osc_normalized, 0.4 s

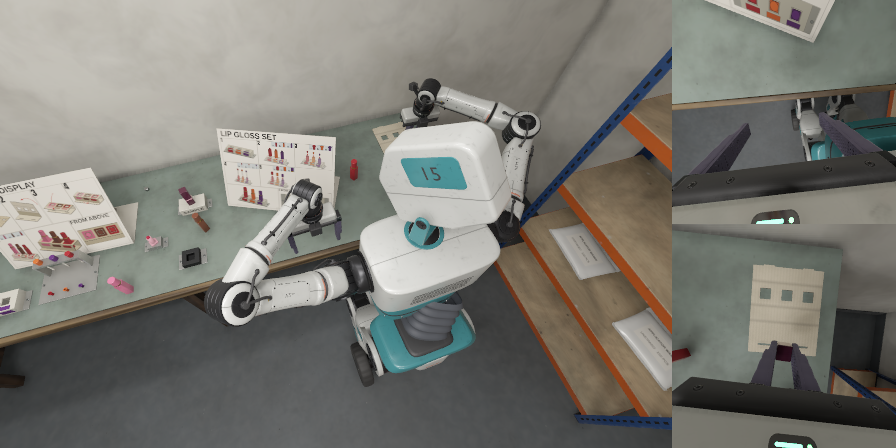R 561 -234 902, 21 -2 -98, -11 -99 0, 25. L 220 260 947, 0 0 -100, 0 -100 0, 128. Base. Camera -237 314 1836, 49 -13 -86, -32 -95 -4

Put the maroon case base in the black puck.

[0.003, -0.005, 0.000, 0.000, 0.000, 0.000, 1.00, 0.004, -0.005, 0.000, 0.000, 0.000, 0.000, -1.00, 0.000, 0.000, -0.349]
